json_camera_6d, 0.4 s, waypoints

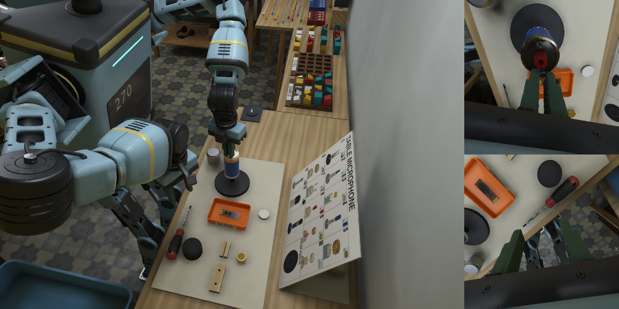R -140 105 840, 1 71 70, -67 52 -52, 50. L -9 -4 992, 6 73 68, 85 31 -41, 8. Base. Camera 889, -2 -70 -71
{"right": {"position": [-0.140, 0.105, 0.840], "rotation": [0.739, 0.466, -0.486, -0.673, 0.522, -0.523], "gripper": 0.050}, "left": {"position": [-0.009, -0.004, 0.992], "rotation": [0.516, -0.608, 0.603, 0.854, 0.313, -0.415], "gripper": 0.008}, "base": [0.000, 0.000, 0.000]}

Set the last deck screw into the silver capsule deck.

{"right": {"position": [-0.141, 0.105, 0.840], "rotation": [0.739, 0.466, -0.486, -0.673, 0.523, -0.523], "gripper": 0.050}, "left": {"position": [-0.008, -0.004, 0.994], "rotation": [0.515, -0.608, 0.604, 0.855, 0.313, -0.414], "gripper": 0.005}, "base": [0.000, 0.000, 0.001]}
